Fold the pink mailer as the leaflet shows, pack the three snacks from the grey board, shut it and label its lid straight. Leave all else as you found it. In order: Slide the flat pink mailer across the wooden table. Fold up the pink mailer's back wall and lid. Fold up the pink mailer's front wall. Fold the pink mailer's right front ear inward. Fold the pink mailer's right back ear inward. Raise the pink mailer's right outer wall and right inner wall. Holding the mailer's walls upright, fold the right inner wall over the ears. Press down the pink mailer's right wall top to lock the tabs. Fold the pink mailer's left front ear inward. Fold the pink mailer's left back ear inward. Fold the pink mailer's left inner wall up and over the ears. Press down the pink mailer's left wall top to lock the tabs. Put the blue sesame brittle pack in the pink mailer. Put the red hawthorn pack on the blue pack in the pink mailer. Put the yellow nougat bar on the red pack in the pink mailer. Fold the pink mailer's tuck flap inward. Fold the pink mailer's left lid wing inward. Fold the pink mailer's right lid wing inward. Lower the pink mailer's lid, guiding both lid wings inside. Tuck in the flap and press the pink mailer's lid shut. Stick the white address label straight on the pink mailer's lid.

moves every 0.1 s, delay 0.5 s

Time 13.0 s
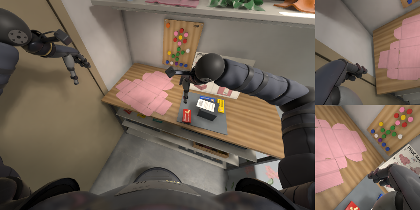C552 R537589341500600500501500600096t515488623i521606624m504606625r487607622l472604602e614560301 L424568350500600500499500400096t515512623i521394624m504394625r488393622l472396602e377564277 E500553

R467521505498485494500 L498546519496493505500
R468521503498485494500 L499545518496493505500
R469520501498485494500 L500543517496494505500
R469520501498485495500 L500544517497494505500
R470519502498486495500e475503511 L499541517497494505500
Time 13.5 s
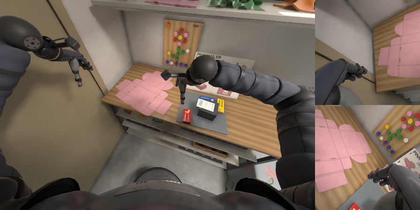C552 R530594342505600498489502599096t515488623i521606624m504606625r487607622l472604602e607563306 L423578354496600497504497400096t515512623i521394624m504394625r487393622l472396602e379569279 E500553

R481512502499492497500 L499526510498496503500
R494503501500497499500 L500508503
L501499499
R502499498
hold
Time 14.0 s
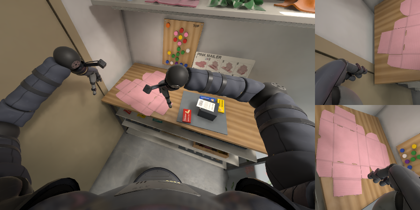C552 R513605343516599497463509592096t515488623i521606624m504606625r487607622l472604602e593566313 L423603363488599488517490402096t515512623i521394624m504394625r488393622l472396602e386577284 E500553

hold
R499500501 L499500501
R500500501
L500499500
hold
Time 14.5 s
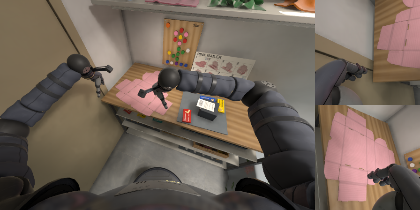C552 R510607344519598497458510590096t515488623i521606624m504606625r487607622l472604602e591566314 L422607365487598487519490402096t515512623i521394624m504394625r488393622l472396602e386578285 E500553

R500500500
hold
Le502504500
Le508516501
Le515526502
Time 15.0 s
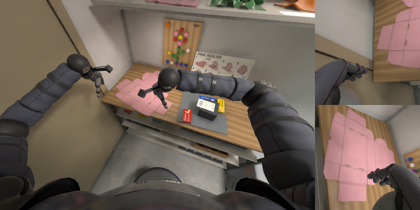C552 R510607344519598497458510590096t515488623i521606624m504606625r487607622l472604602e592566313 L422607365487598487519490402096t515512623i521394624m504394625r487393622l472396602e387578285 E500553

Le519529502
Le521528502
Le524528503
Le526528504
Le528526505
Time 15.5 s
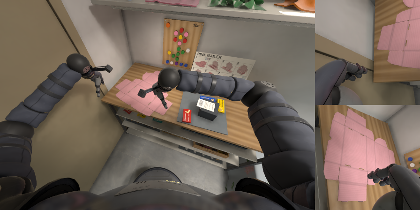C552 R510607344519598497458510590096t515488623i521606624m504606625r487607622l472604602e592566313 L422606365487598487519490402096t515512623i521394624m504394625r487393622l472396602e390584285 E500553

Le531524505
Le530520504
hold
hold
hold
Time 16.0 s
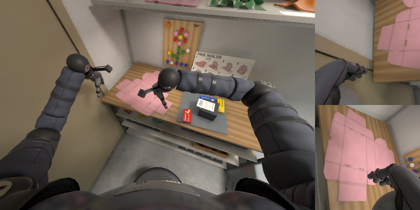C552 R510607344519598497458510590096t515488623i521606624m504606625r487607622l472604602e592566313 L422606365487598487520490402096t515512623i521394624m504394625r487393622l472396602e403599287 E500553

hold
B504500493
B513500479
B524499462
R503502504 L503502504 B533498447
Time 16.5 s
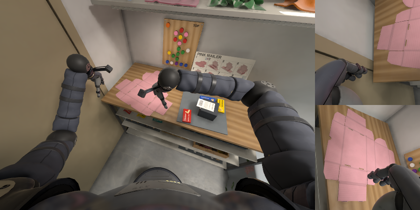C552 R510607344519598497458510590096t515488623i521606624m504606625r487607622l472604602e592566313 L422607365487598487520490402096t515512623i521394624m504394625r488393622l472396602e410604288 E500553

L504502505 B539498437
B543497434
B543497433
R500499498500501500500 L501499499 B539498438
B533498448
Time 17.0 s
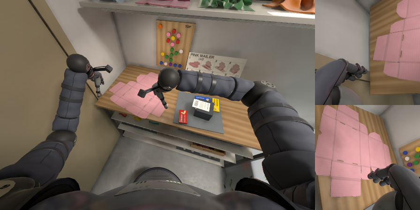C552 R510606344519598498458510590096t515488623i521606624m504606625r487607622l472604602e592566314 L423607365487598487520490402096t515512623i521394624m504394625r487393622l472396602e411604288 E500553

L499499498 B525499460
B515499476
B505500491
R497498497 L497498495 B500500493
B499500486
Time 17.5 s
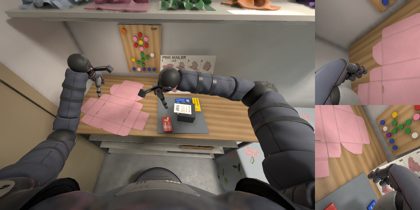C552 R510607343519598497459511591096t515488623i521606624m504606625r487607622l472604602e591566313 L423607365487598487520489403096t515512623i521394624m504394625r488393622l472396602e411604287 E500553

R500499500500499500500 B500500474
R503501502 L503501503 B500500464
B500500456
R502500499 L502499500 B500500450
B500500443
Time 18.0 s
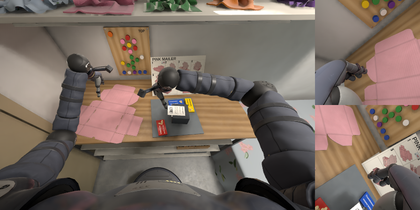C552 R510607344519598497459510591096t515488623i521606624m504606625r487607622l472604602e592566314 L422606365487598487520490402096t515512623i521394624m504394625r487393622l472396602e411604288 E500553

B500500436
R501500500500501500500 L501500501 B500500430
B500500426
L502500500 B500500423
B500500420
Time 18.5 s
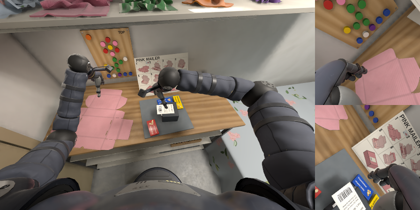C552 R510607344519598497458511590096t515488623i521606624m504606625r487607622l472604602e592566313 L423607365487598487520490402096t515512623i521394624m504394625r487393622l472396602e411604288 E500553

B500500418
B500500418
R501500500 B500500418
B500500419
B500500422
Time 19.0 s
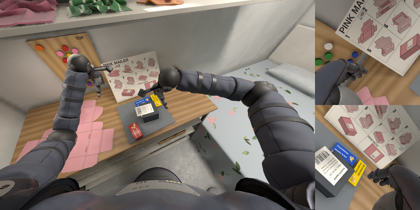C552 R510607344519598497459511591096t515488623i521606624m504606625r487607622l472604602e592566313 L423607365487598487520490402096t515512623i521394624m504394625r488393622l472396602e411604288 E500553

B500500426
B500500431
R499500500 B500500436
B500500443
B500500450
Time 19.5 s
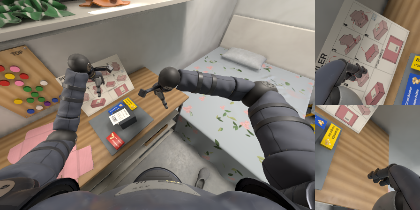C552 R511607344519598497459511591096t515488623i521606624m504606625r487607622l472604602e592566313 L423607365487598487520490402096t515512623i521394624m504394625r488393622l472396602e411604288 E500553

L499500499 B500500458
R499499499 B500500466
L498500499 B500500475
R498500500 B500500484
R498500500 L498500499
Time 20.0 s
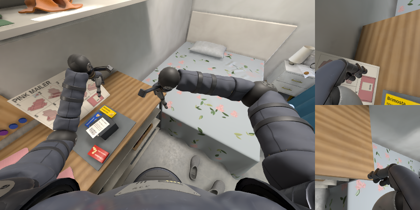C552 R510607344519598497459511591096t515488623i521606624m504606625r487607622l472604602e592566313 L423607365487598487520490402096t515512623i521394624m504394625r488393622l472396602e411604288 E500553

R499500500500499500500 B493500504
B479499514
B464499523
R498497493 L499496493 B452499529
B445498533
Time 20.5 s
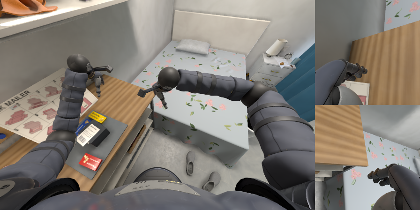C552 R510607344519598497459511591096t515488623i521606624m504606625r487607622l472604602e591566313 L422607365487598487520490402096t515512623i521394624m504394625r488393622l472396602e410604288 E500553

R500497494 B442498536
L500499500 B445498533
B453499527
B466499521
B480499512
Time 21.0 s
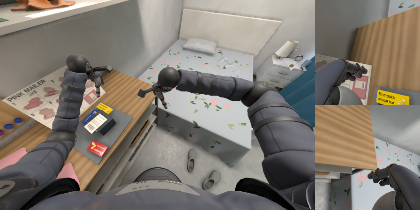C552 R510607343519598497458511590096t515488623i521606624m504606625r487607622l472604602e592566313 L422607364487598487520490402096t515512623i521394624m504394625r488393622l472396602e410604287 E500553

R501501503 L502501503 B494500506
B500500508
L501502504 B501500518
L498501500 B500500531
B500500541
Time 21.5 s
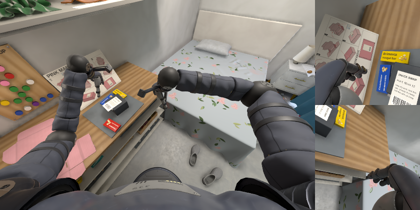C552 R510606344519598498458510590096t515488623i521606624m504606625r487607622l472604602e592566315 L422606365487598488520490402096t515512623i521394624m504394625r487393622l472396602e410604289 E500553

R497499497 B500500549
B500500556
L500501501 B500500563
B500500569
R499499499 B500500574
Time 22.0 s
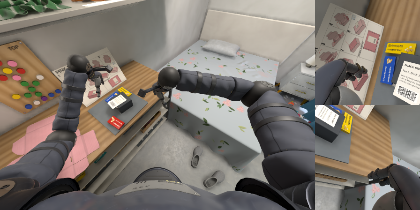C552 R510607344518598497458510590096t515488623i521606624m504606625r487607622l472604602e591566313 L422607365487598487520490402096t515512623i521394624m504394625r488393622l472396602e410604288 E500553

B500500578
R499499499 L499499499 B500500580
B500500581
B500499581
B500499579
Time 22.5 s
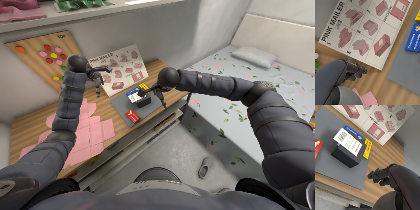C552 R510607344518598497458511590096t515488623i521606624m504606625r487607622l472604602e591566313 L422607365487598487520490402096t515512623i521394624m504394625r488393622l472396602e410604287 E500553

B501499576
B501499571
L501500500 B500499566
B500499560
B500499552
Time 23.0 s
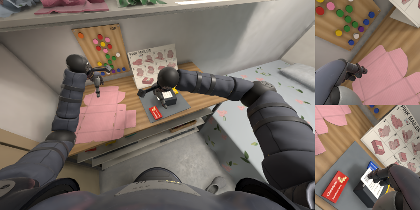C552 R509607344519598497458511590096t515488623i521606624m504606625r487607622l472604602e591566313 L422607365487598487520490402096t515512623i521394624m504394625r487393622l472396602e410604287 E500553

B500499543
R501500500 L502500501 B500499533
R502500500 B500499523
B501499514
R502500500 L502499500
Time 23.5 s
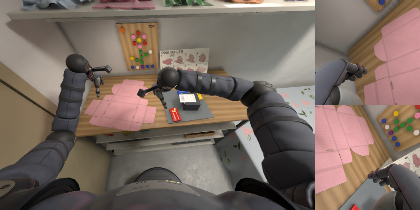C552 R510607344519598497458511590096t515488623i521606624m504606625r487607622l472604602e591566314 L422607365487598487520490402096t515512623i521394624m504394625r487393622l472396602e410604287 E500553

hold
hold
hold
hold
R502517512500501500500 L494517515 B500500500
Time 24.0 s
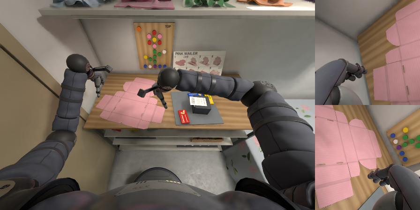C552 R510607344519598497458511590096t515488623i521606624m504606625r487607622l472604602e592566313 L422607365487598487520490402096t515512623i521394624m504394625r487393622l472396602e410604288 E500553

R505535524500502500500 L489534530500499500500
R507543530500503500500 L487542537
R507542531500503500500 L487541537500499500500
R506541529501503500500 L487540536
R506541527501503500500e493514498 L487539535501499500500
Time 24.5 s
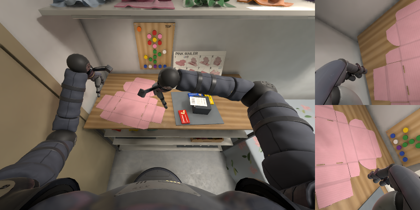C552 R510609346519598497459510590096t515488623i521606624m504606625r487607622l472604602e592567314 L421609368487598487520490402096t515512623i521394624m504394625r488393622l472396602e411604288 E500553

R505541524 L489541532
R504542520501501501500 L491544528501499501500
R502543513501501501500 L494545519
R501539506501501500500 L498542510
R501523502 L500526503
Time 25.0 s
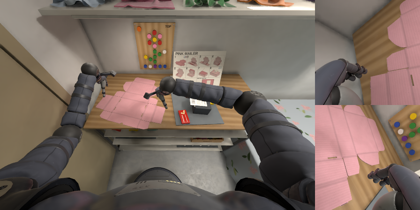C552 R514632361519598496464511593096t515488623i521606624m504606625r487607622l472604602e589577311 L415631386488598486521488403096t515512623i521394624m504394625r488393622l472396602e416602294 E500553

R500507500 L500509500
hold
hold
R500500500
hold
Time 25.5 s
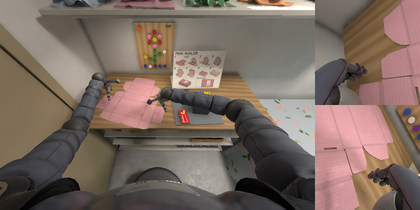C552 R515652368519598496465511593096t515488623i521606624m504606625r487607622l472604602e585585309 L412652395487598486522489403096t515512623i521394624m504394625r488393622l472396602e422601298 E500553

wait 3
R499511499499500500500 L501511499
R498522499e494507498 L501521498
R498522499e494506498 L501522498500500499500
R499514500 L500514499
R499509499 L500509499
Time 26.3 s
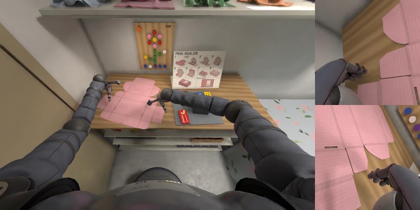C552 R515652368518598496465510593096t515488623i521606624m504606625r487607622l472604602e585586309 L412652395487598486522489403096t515512623i521394624m504394625r488393622l472396602e422601298 E500553

R499508498 L500508498
hold
hold
hold
R499501500499499500500 L501500498
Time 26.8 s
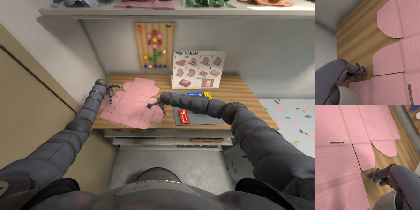C552 R514661367519598495465511593096t515488623i521606624m504606625r487607622l472604602e582589308 L413660394488598486522489403096t515512623i521394624m504394625r488393622l472396602e424602298 E500553

R497500498 L502499496
R494500496499498500500 L502499493500501500500
R494500494m502500500 L502499490
R497500488 L501499480
R501500483500501500500 L501500469500499500500
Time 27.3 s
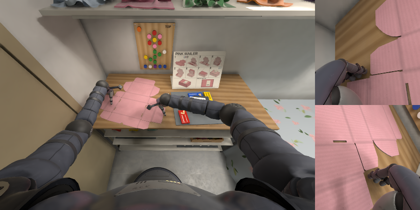C552 R514662367518598496465510593096t515488623i521606624m503606625r487607622l472604602e582590308 L412661394488598487522490403096t515512623i521394624m504393625r487393622l472396602e424603297 E500553

R506500479500500500500 L502501458
R509500477m500499501 L504501451499498500500
R511500477 L506501448
R512500477m499498501e518499493 L508501448499498499500m500502501
R514501478 L511501449
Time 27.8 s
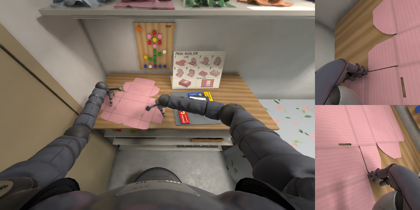C552 R512661363518598496464511593096t515488623i521606624m505607625r487607622l472604602e583590307 L414661387487598488522491403096t515512623i521394624m504392625r488393622l472396602e420610287 E500553

R515501479 L512501451m500503501e488508459
R514501481499501500500m500499500 L513501457498501500500
R512500484499502500500 L512501465
R508500492 L508501480
R503501498 Lm501502500
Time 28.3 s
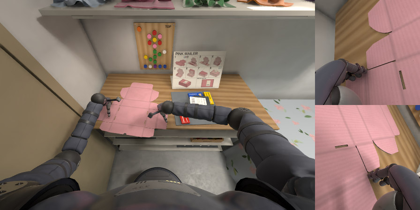C552 R517661351518598496463510593096t515488623i521606624m504607626r487607622l472604602e593591303 L416661361488598488524491403096t515512623i521394624m504393625r487393622l472396602e412620263 E500553

Rm500501500
hold
R500498500m500502499 L500499500m500501500
R500489501 L500489500
R500477502 L500478502500500500500
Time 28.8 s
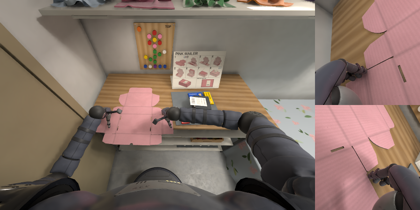C552 R523661344518598496465510593096t515488623i521606624m504605626r487607622l472604602e598592299 L422661344487598487524490403096t515512623i521394624m504394626r488393622l472396602e409621251 E500553

R500471503 L500471503m500499500
R500472502e503485507 L500472502
R500483501 L500483501
R500494501
L500500501
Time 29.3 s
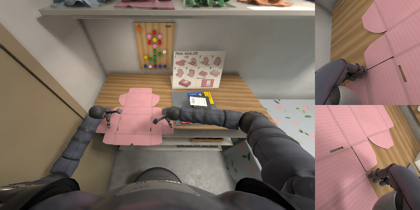C552 R523658344518598495465511593096t515488623i521606624m504607625r487607622l472604602e599590300 L422658344488598486524490403096t515512623i521394624m504395625r487393622l472396602e409621252 E500553

hold
hold
Lt517492502i501493497m500496499
Lt548462497i502480490m500483497r499493498l499498499
Lt560431480i504471482m500470490r498479491l496494496
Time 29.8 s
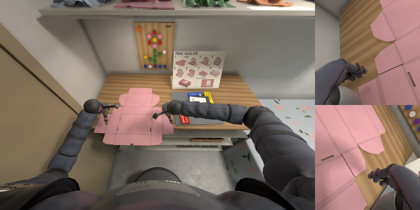C552 R523649345518598495465511593096t515488623i521606624m504607625r487607622l472604602e600586302 L422649345488598487524490403096t515512623i521394624m504394625r488393622l472396602e408620254 E500553

Lt540410460i505469476m500462481r496474486l492488490
Lt498416453m500474484r496472481l490486487
Lt478445468m500486490l492487487
Li501495494m500494494r499490491l495491490
Lt491493497m500495495r499495495
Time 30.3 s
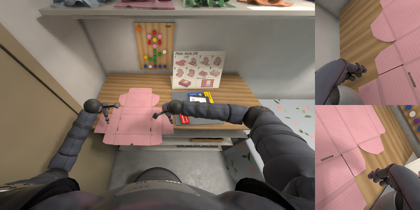C552 R523649345518598495465511593096t515488623i521606624m504607625r487607622l472604602e600586302 L422649345488598486524490403095t547494624i522383619m504384624r487389621l471395602e408620255 E500553

Lt496498500m500496496
Rt500497499i500504498m500501500 Lt498499500l499497496
Rt500489495i500512494m500508496r500505498l500502499 Lr500499498
Rt500482489i500518489m500516490r500511494l499507495
Rt500480486i500522484m500518487r500520486l498515488
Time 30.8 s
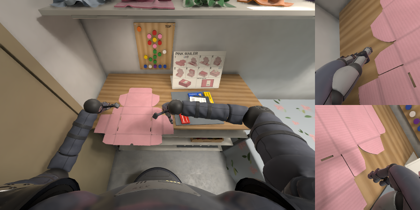C552 R523649345518598495465511593096t515488623i521606624m504607625r487607622l472604602e600586302 L422649345488598486524490403027t558397575i526360602m504350605r483357600l461381590e408620255 E500553

Rt503485488m500512490r500516488l498517485 Lr500499498
Rt501492493m500510492r500509492 Lt501500500
Rt499497496r500507494
Ri500501498l499504495
Rt499500499 Lt497499500r500497497
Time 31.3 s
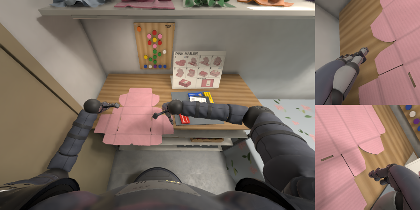C552 R523649345518598495465511593096t515474616i521616619m504618619r487614618l472608600e600586302 L422649345488598486524490403028t556396575i526360601m504347602r482356599l461380589e408620255 E500553

Le507504499
Rl500501499 Lr500497496e512507499
Lt501500500i500497496r500498497
Lr500499499
Lr500501500
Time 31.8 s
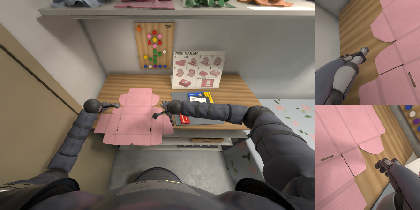C552 R523649345518598495465511593096t515464606i521629607m504630609r487630605l469624585e600586302 L422649345488598486524490403028t557397575i526360601m504347602r483358601l461380589e408620255 E500553

Lt501500500r500501501
hold
hold
R503497505497505505500t500506506i500493507m500492507r500492507l502494507 L501499496500508499500t497499500
R505494510494510511500t500512510i500488510m500487510r500488510l503490511 L503499491501516497500
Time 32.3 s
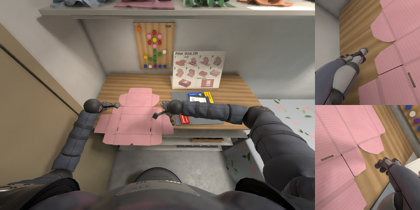C552 R523649345518598495465511593096t515464606i521629607m504630608r487631604l469625583e600586302 L422649345488598486524490403028t556396575i526360601m504347602r483355597l461380589e411622254 E500553

R506493512493511514500m500487510r500488510l502490511 L503499489501519497500
R506494511493511514500t500509506i500487509m500487509r500487509l501489509 L503499490501519497500t501500500
R507494512493512514500t500506503i500489507m500488507r500487508l500489509 L503499491501519497500
R506494512493512514500t500504502i500489507m500487506r500487506l500489508 L503500491500519497500
R506494512493512513500t500504502i500488505m500487503r500487503l501490507 L502500490500519497500t501500500
R506494511493512513500t500504503i500487503m500489501r500488501l501490506 L502499490501518496500
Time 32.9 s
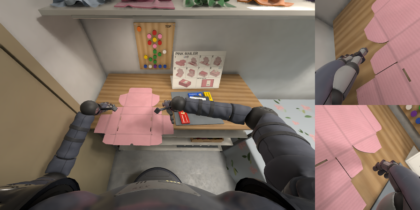C552 R524647348504599487474514596096t515473614i521620615m504619617r487621613l472617593e604586300 L423649342488599489505490401027t554395575i526360601m504347602r483355597l461380588e406620250 E500553

R507495511493512514500t500507504i500489502m500487500r500487500l501492504 L503499490501518496500
R506495511493511514500t500508504i500489500m500488500r500488500l500491504 L503500491500519497500t497499500
R506495511493511514500t500512504i500487500m500488500r500488500l500489503 L503501491500519497500
R506496511493512513500t500511502i500488500m500488500r500488500l500488502 L504501491501519496500
R505496510493512513500t500509501i500488500m500488500r500489500l500490500e505501495 L504501490502518496500t501500500e493493494
